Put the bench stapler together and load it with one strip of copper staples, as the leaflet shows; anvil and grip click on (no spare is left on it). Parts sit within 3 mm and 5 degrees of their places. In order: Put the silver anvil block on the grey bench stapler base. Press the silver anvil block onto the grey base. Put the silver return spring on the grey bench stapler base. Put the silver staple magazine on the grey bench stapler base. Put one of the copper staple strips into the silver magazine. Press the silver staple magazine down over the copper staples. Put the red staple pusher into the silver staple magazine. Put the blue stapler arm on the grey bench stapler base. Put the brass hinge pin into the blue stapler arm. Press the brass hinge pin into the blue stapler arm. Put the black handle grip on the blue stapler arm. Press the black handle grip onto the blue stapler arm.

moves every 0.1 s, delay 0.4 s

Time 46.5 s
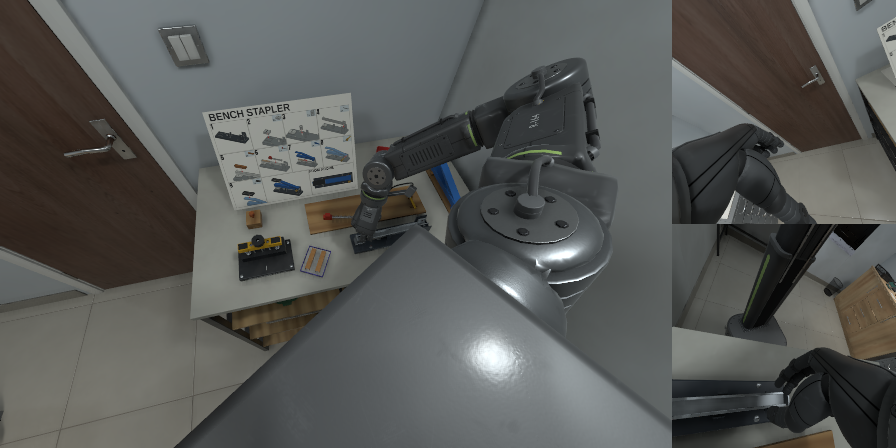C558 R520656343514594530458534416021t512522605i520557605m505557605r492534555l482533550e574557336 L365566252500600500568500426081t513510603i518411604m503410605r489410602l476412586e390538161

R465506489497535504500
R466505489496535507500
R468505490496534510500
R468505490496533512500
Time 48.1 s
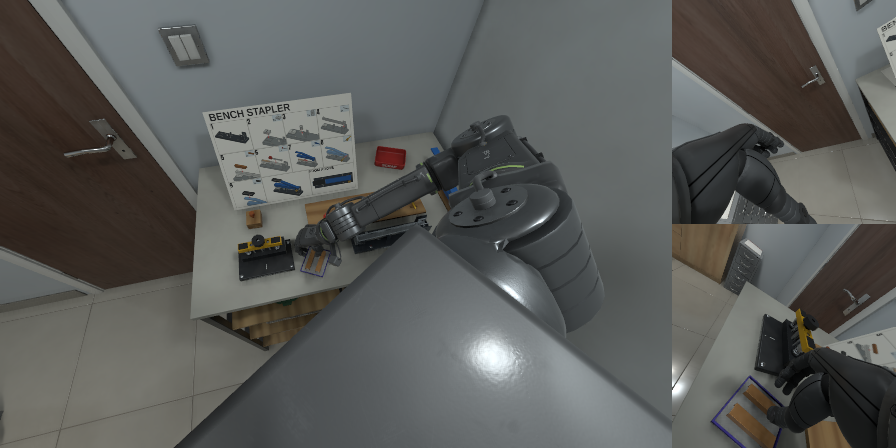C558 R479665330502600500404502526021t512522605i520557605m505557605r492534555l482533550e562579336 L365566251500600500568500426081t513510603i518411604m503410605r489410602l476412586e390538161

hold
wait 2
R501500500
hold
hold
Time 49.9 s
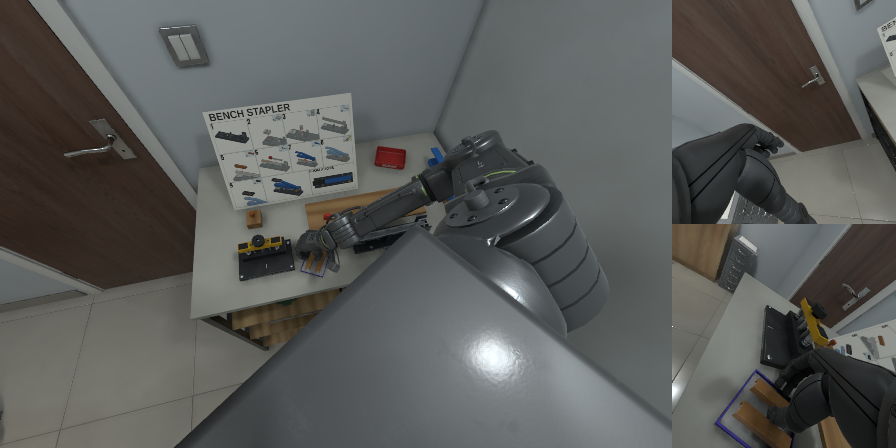C558 R479673330500600499404500528021t512522605i520556605m505556605r492534555l482533550e561584334 L365566251500600500568500426081t513510603i518411604m503410605r489410602l476412586e390538161

R501500499t500505500i500496500m500496500
R502501499
Rt500505500i500495500m500496500
Rt500505500i500495500m500496500
Rt500505500i500495500m500496500
Rt500501500i500499500m501500500
Rt501506498i499498499m500498499l500500499
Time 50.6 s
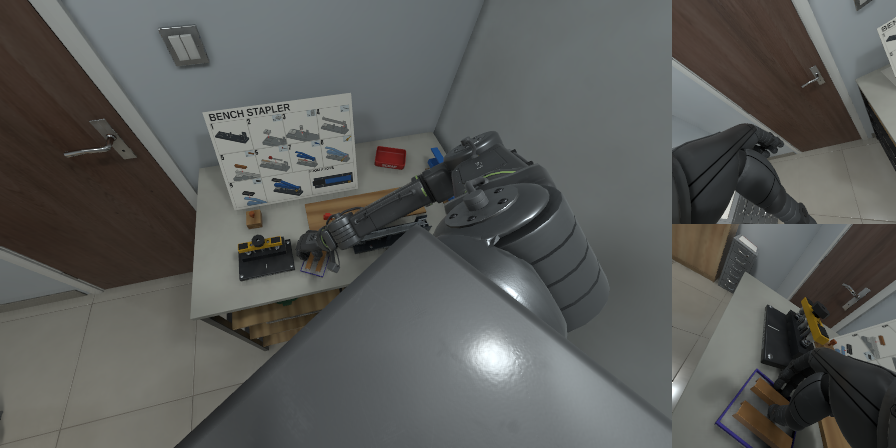C558 R479673330500600500404500528015t512526605i520553605m505553605r492534555l482533550e561585334 L365566251500600500568500426081t513510603i518411604m503410605r489410602l476412586e390538161

Rt501511496i499496498m500496498r500500498l500500498
Rt502513495i499494497m499495497l501500498
Ri499494498r500500497l501500498
Rt501512496i499493498m500494497l501501498
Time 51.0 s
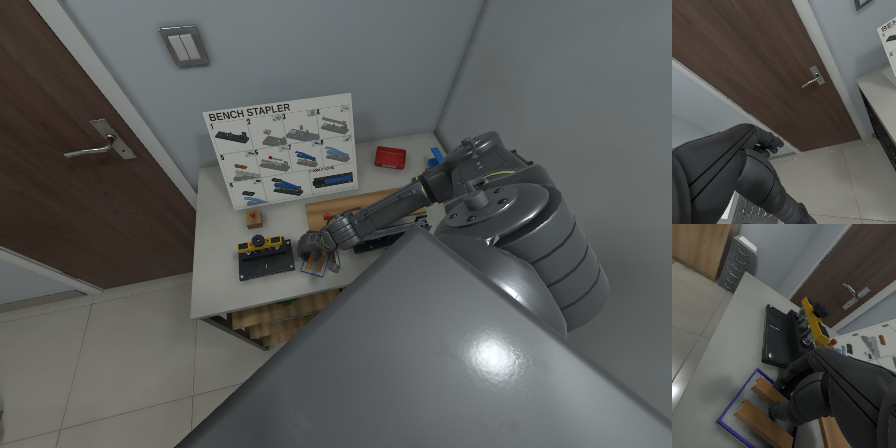C558 R479673330500600500404500528010t512527605i521550606m505551606r492534555l482533550e561585333 L365566251500600500568500426081t513510603i518411604m503410605r489410602l476412586e390538161

Rm500494498r500500498
R501496500r500500498l500500498
R501491500
R505481501500502500500r500500498l500500498
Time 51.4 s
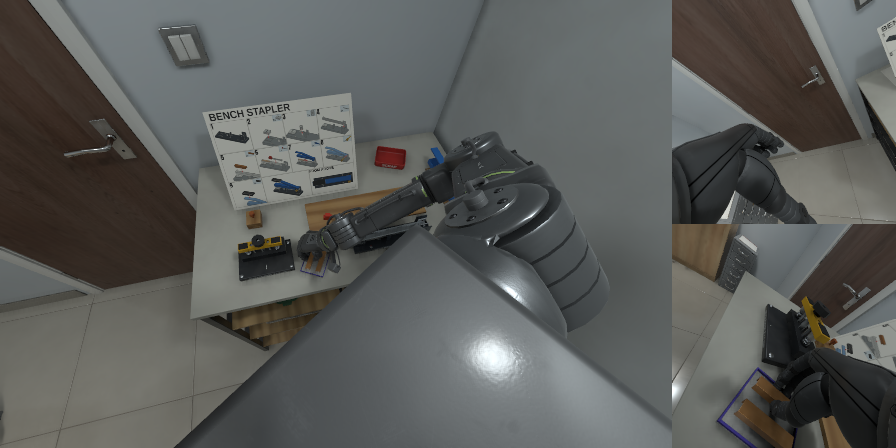C558 R479673330500600500404500528008t513529604i520550605m505551605r492534553l482533548e561585333 L365566251500600500568500426081t513510603i518411604m503410605r489410602l476412586e390538161

R510470502501506500500e514480504
R521465506501514500500r500500498l500501498
R535468511501524501500
R546474514501531501500
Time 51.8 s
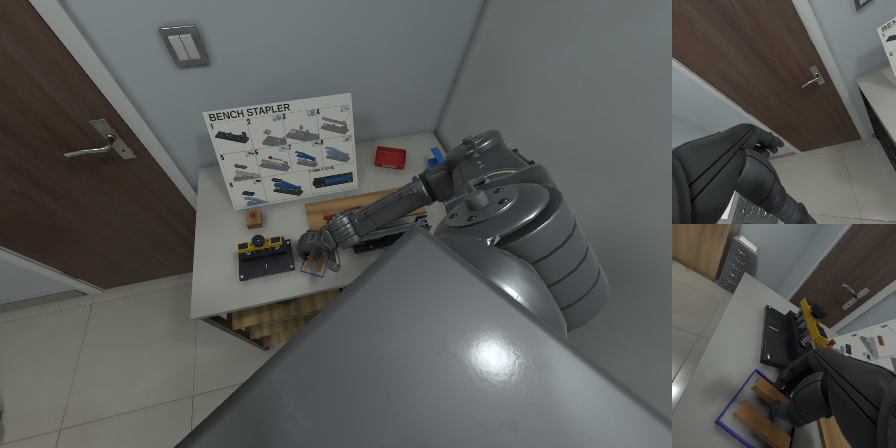C558 R479672331500600500404500528008t512529604i521550605m505550605r492534551l482533546e561584334 L365566251500600500568500426081t513510603i518411604m503410605r489410602l476412586e390538161

R552478516501535501500r499501499l500501499
R553482517501536501500
R553485517501537501500
R553490517502537500500
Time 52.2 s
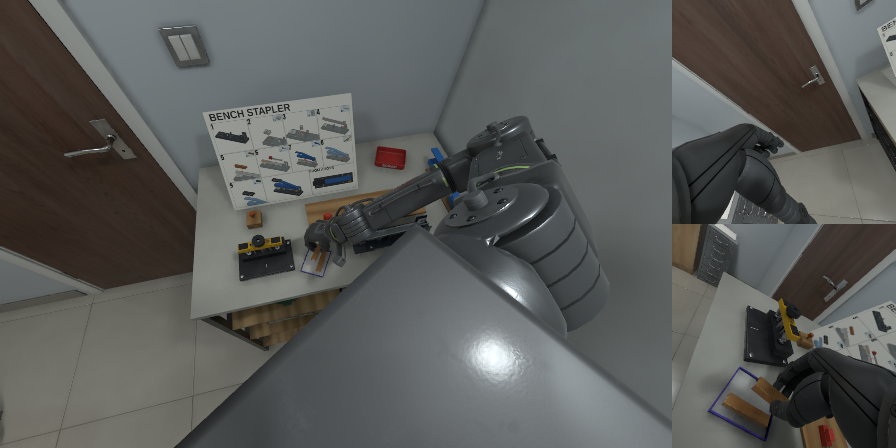C558 R485663332500600500409500541008t512529604i521550605m505550605r492534548l482534544e568577334 L365567251500600500568500426081t513510603i518411604m503410605r489410602l476412586e390538160

R553494517502537500500r500501499
R549502515502534500500
R542513512501529500500
R531520509501521499500
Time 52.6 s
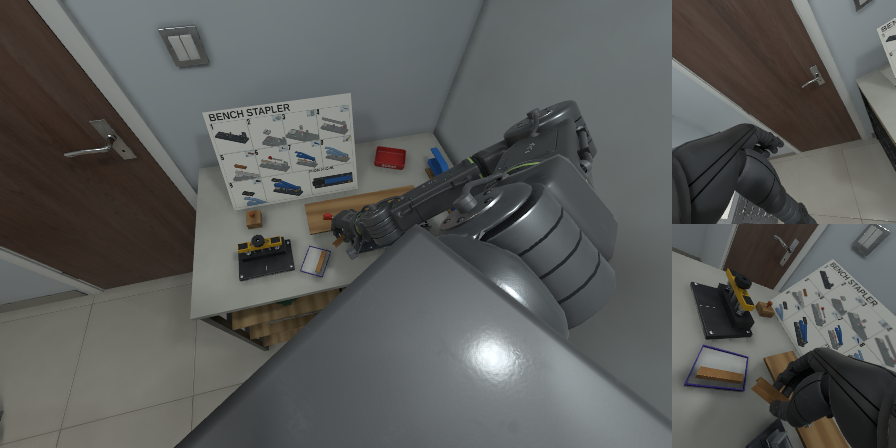C558 R502656338499600501433498574008t512529604i521550605m505550605r491535547l482535543e579568330 L365567252500600500568500426081t513510603i518411604m503410605r489410602l476412586e390538161

R518521505501512499500
R509517502
hold
R501504499500501500500
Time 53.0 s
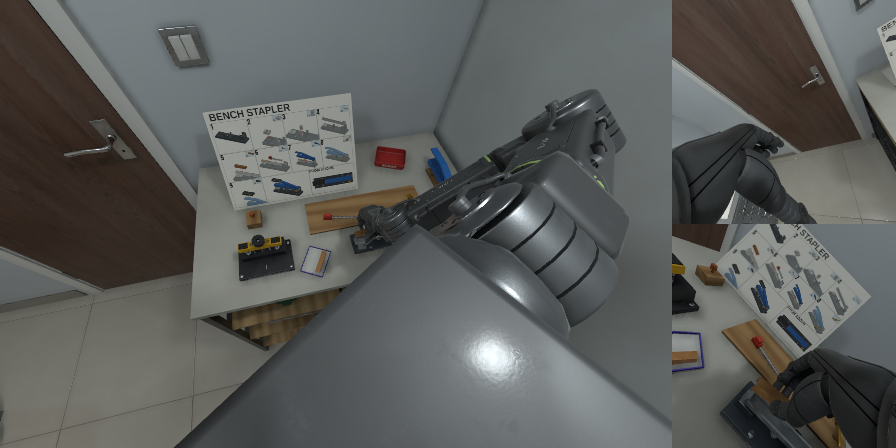C558 R519657344500600503470497595008t512529604i521550605m505550605r491535547l482535543e583563328 L365567252500600500568500426081t513510603i518411604m503410605r489410602l476412586e390538161

hold
hold
hold
R500500499500500499500
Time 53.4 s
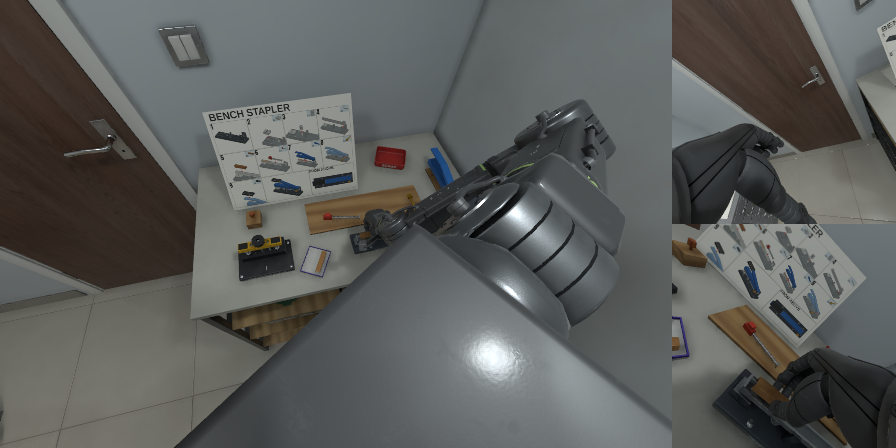C558 R522662345501600504477496597008t512529604i521550605m505550605r491535547l482535543e582567328 L364567252500600500568500426081t513510603i518411604m503410605r489410602l476412586e390538161

R499500499501500497500
R498500499502501496500
R498500499502501494500
R498501499502501495500
R498501500502500495500
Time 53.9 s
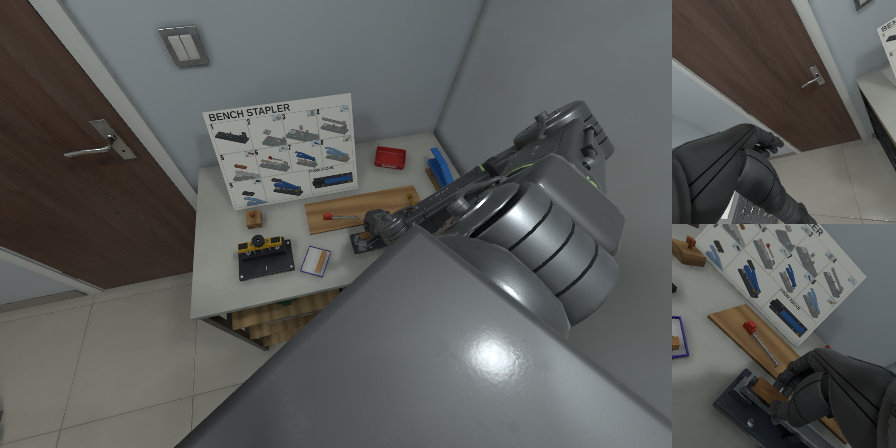C558 R522662345501600504477496597008t512529604i521550605m505550605r491535547l482535543e582567328 L364567252500600500568500426081t513510603i518411604m503410605r489410602l476412586e390538161

R499502499
R500503500500500499500
R501504500499500502500t502512497i498493498r500501500
R501504499499500504500
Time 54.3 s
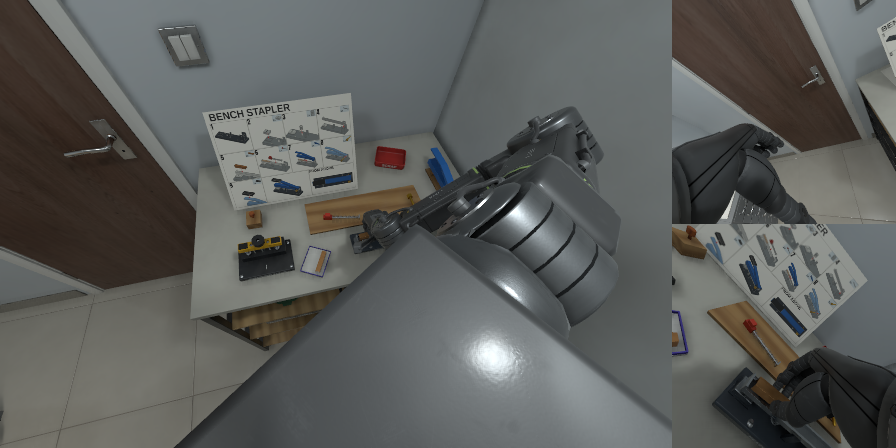C558 R522663345507600506478496597008t512529604i521550605m505550605r491535547l482535543e580570328 L365567252500600500568500426081t513510603i518411604m503410605r489410602l476412586e390538161

R502504499499500506500
R501503499499500507500
R500502500
R498501499499500503500
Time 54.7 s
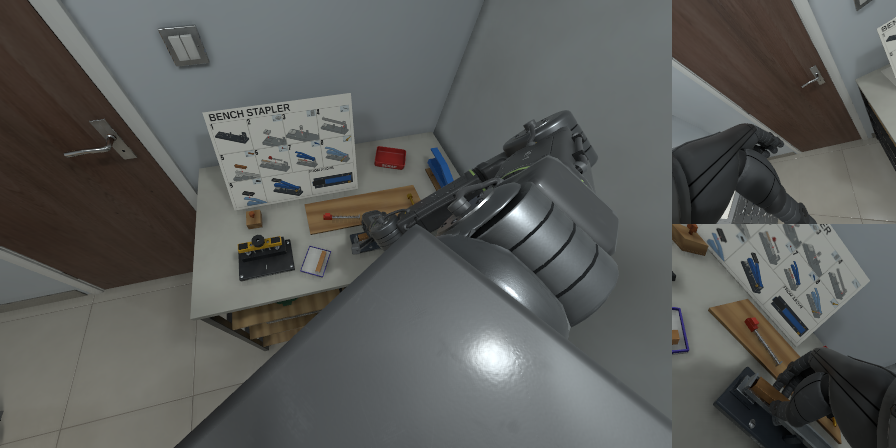C558 R522664345508600506478496597008t512529605i520550605m505550605r492536547l482535543e580571328 L365567252500600500568500426081t513510603i518411604m503410605r489410602l476412586e390538161

hold
hold
hold
R500500499
